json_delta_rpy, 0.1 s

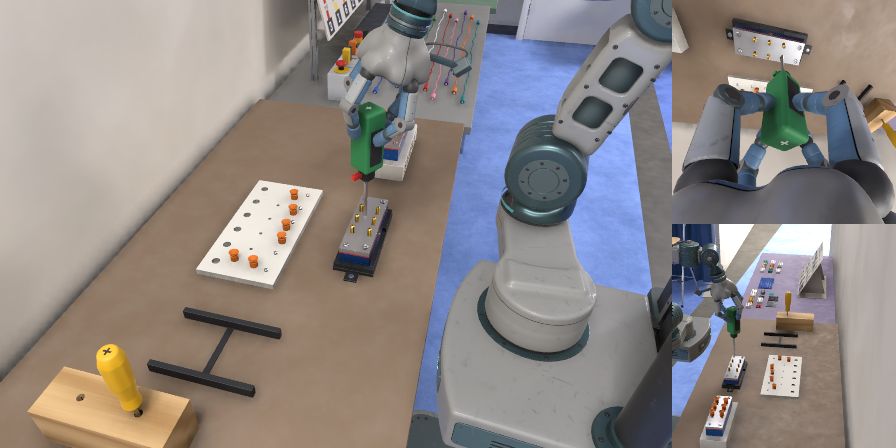R 357 -137 269, 28 8 -96, 48 85 21, 36, tips 0 -28 156, 28 0 157, 0 27 157, -27 0 156. Base. Camera 164 562 654, 26 -73 -63, -94 -33 -1

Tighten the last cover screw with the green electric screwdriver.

{"arm": {"position": {"x": -2.4, "y": 9.0, "z": -5.9}, "rotation": {"roll": -0.1, "pitch": -0.1, "yaw": -0.5}, "grip": 0.13}}
